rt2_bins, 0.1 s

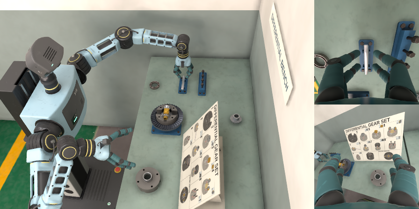R 434 -247 312, 80 37 -48, 22 -92 -33, 112, tips 19 -66 131, 19 66 131, -19 66 131, -19 -66 131. L 578 425 68, 0 0 -100, 100 -1 0, 27, tips 19 22 131, 19 -22 131, -19 -22 131, -19 22 131. Base. Camera 698 -809 1223, -16 64 -75, 99 14 -8

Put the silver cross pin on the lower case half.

0 128 128 128 128 128 128 0 128 128 128 128 128 128 128 128 128 128 128 128 128 128 126 128 128 128 194 128 128 128 128 128 128 128 128 128 128 128 128 128 128 128
